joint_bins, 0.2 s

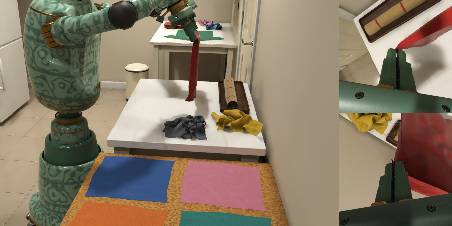R joints 117 27 -86 94 114 -108 57, 582 -100 1146, 50 1 -87, -62 71 -35, 2. L joints 102 29 -65 98 114 -130 62, 579 138 1147, 50 0 -87, -61 -71 -36, 2. Torso joints 294. Base. Camera 630 -1650 1461, -8 92 -38, 100 9 2

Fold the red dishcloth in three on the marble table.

124 124 129 119 123 130 121 0 124 124 131 118 120 131 118 9 128 128 128 128
